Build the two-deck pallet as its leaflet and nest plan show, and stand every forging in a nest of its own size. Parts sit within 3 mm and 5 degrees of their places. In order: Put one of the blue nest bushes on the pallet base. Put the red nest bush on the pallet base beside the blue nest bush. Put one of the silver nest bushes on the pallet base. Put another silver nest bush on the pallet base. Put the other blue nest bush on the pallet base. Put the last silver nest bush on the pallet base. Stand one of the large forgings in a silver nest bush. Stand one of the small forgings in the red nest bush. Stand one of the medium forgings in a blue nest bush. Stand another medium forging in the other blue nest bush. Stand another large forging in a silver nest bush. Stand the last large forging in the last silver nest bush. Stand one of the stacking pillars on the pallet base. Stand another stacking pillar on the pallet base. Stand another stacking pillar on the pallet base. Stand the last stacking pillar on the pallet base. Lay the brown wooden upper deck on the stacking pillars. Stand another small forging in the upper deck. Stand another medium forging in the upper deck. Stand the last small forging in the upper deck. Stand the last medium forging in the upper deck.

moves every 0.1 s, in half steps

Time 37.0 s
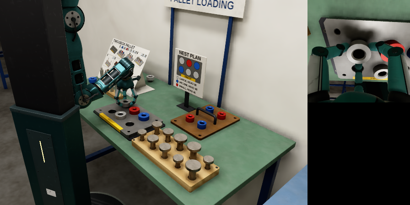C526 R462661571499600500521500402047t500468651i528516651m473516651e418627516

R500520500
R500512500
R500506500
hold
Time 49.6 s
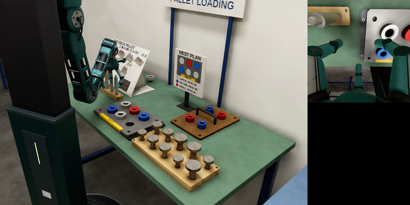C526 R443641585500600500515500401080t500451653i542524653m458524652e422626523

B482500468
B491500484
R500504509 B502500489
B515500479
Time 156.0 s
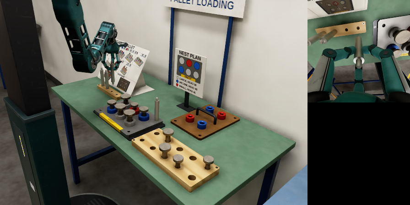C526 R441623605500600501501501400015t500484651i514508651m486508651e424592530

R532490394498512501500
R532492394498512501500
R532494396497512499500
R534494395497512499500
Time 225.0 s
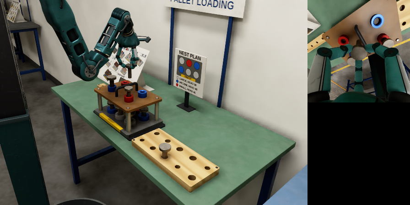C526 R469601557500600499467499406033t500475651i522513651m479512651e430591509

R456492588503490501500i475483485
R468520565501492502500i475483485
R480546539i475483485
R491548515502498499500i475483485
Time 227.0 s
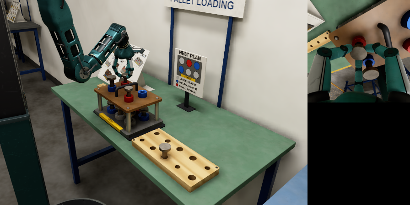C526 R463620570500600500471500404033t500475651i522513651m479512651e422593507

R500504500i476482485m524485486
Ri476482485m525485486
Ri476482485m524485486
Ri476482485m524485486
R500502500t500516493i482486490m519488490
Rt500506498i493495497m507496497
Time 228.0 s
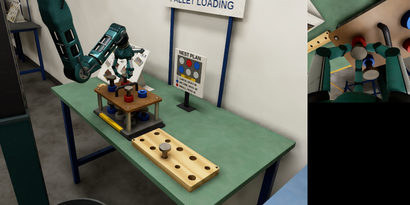C526 R463620569500600500471500404038t500472652i524514652m476514652e422593507

R500474500t500494500i505503500m495503500
R503452497t500492500i507504500m493504500
R508440488m493504501
R530454460500504500500t500496501i504502501
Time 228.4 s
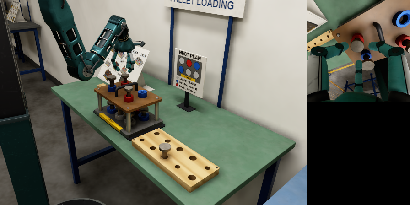C526 R464610568500600500471500404054t500464652i530518652m469518652e425592510

R552482429500506500500
R562504413499506503500
R563518411498506501500
R563526411500506500500
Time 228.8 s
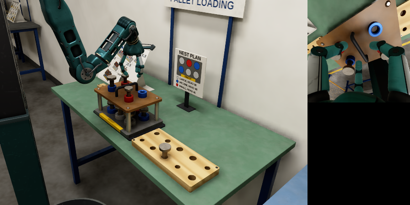C526 R478611549499600500466500406057t500463653i532518653m468518653e428592505

R561526411500506500500
R560526414497506499500
R562526413497508499500
R562526413499508498500
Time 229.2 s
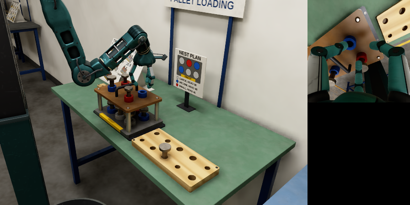C526 R491617531499600500462500408057t500463653i532518653m468518653e430593499

R559526410499506498500
R550526406500506500500
R539526402500506500500
R531526398497506499500
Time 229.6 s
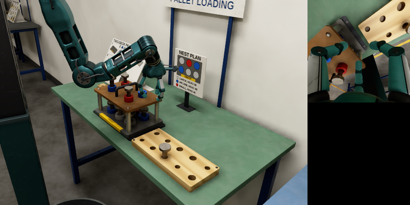C526 R501623510499600501458501409057t500463653i532518653m468518653e434592493

R525526399497506499500
R522526396499508498500
R522526396500508500500
R524528395498506501500
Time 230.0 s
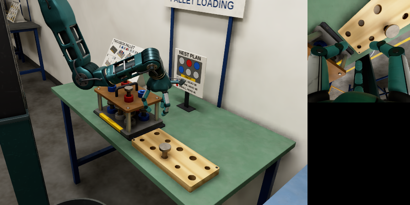C526 R507628488500600501453501412057t500463653i532518653m468518653e436591487

R522530396498506501500
R521536399497506499500
R519542406497506499500
R515550425
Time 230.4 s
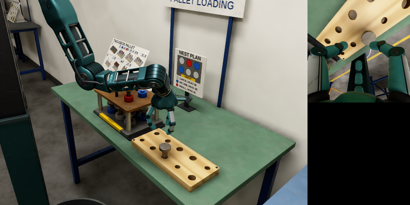C526 R511637467499600500449500414057t500463653i532518653m468518653e442588479

R511554447499504498500
R507550471
R503538488
R501520497498500501500
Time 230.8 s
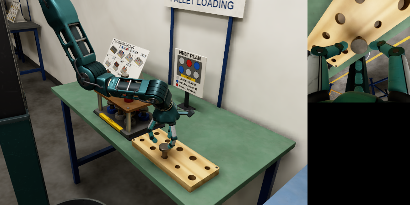C526 R512646461500600500448500415057t500463653i532518653m468518653e444586475

R500506500
hold
hold
R500510500
R500520500501500497500
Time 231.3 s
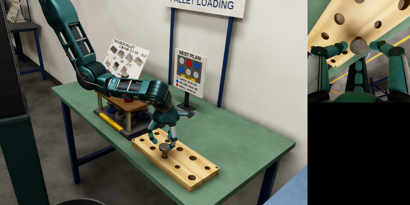C526 R512647461499600500448500415057t500463653i532518653m468518653e444586475

R500524500
R498524501
R500520500
R500514500
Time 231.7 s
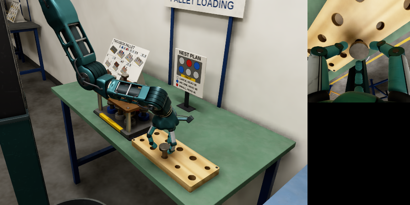C526 R512652461500600501448501415057t500463653i532518653m468518653e444586475

hold
hold
hold
Rt500506500i494497500m505497500
Rt500511500i491495500m509495500
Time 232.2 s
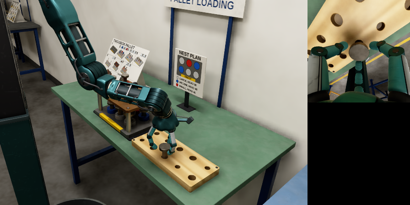C526 R512653461501600500448501415054t500465653i531518653m469518653e444586475

Rt500507498i492495497m508495498
Rt500501500i499499500m501499500
Rt500508497i491495496m508495497
Rt500518494i480488492m519489492
Rt500525489i470483483m528484484
Rt500525489i470482483m529483483
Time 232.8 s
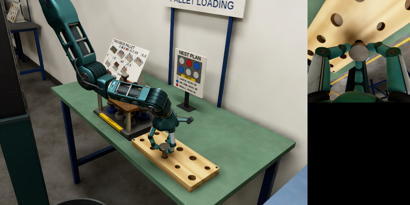C526 R512653461501600500448501415041t500471652i525515652m475514652e444586475

R500492500
R500482500498500501500i471483484m528484484
R501464502
R499448503
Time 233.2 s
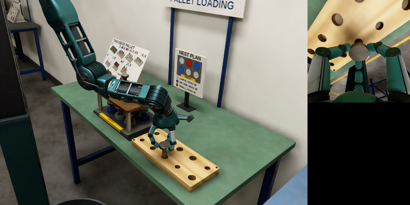C526 R512650461500600500448500415041t500471652i525515652m475514652e444587476

R495436518
R485436544
R477442571501500502500
R472450589
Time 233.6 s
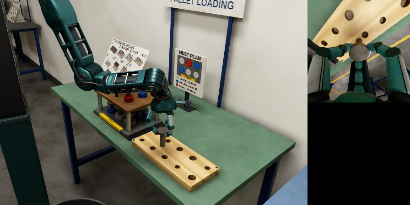C526 R510637470500600500448500415041t500471652i525515652m475514652e440589480

R471454596
R471458596
R470458594
R470458594
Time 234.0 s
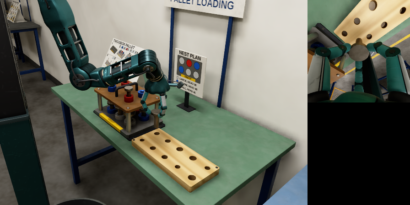C526 R503628490500600499448499415041t500471652i525515652m475514652e433592488

R470454594
R470452594
R472448594
R471448592
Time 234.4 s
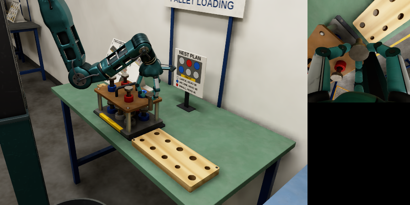C526 R497618510500600499448499415041t500471652i525515652m475514652e430593493

R471448592
R472452594i472483485
R472462589
R475476581
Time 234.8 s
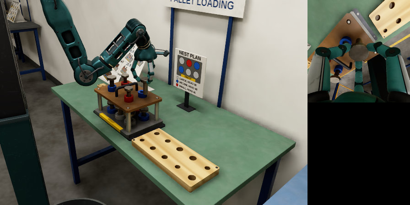C526 R490609530500600499448499415041t500471652i525515652m475514652e432592499

R480490564
R486504543
R493510523
hold
